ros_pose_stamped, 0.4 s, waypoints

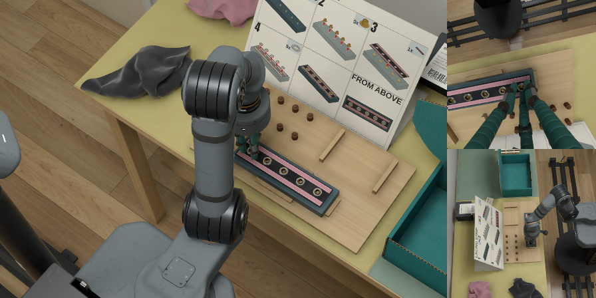R 450 113 905, 1 0 -100, -50 86 0, 19. Camera -179 -441 2362, 35 36 -86, 60 -79 -8
pose: {position: {x: 0.4501, y: 0.1134, z: 0.9051}, orientation: {x: -0.261, y: 0.965, z: -0.001, w: 0.004}}
gripper: {position: 0.0190}

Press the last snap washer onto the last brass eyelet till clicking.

pose: {position: {x: 0.4505, y: 0.1134, z: 0.9018}, orientation: {x: -0.257, y: 0.966, z: -0.002, w: 0.005}}
gripper: {position: 0.0103}
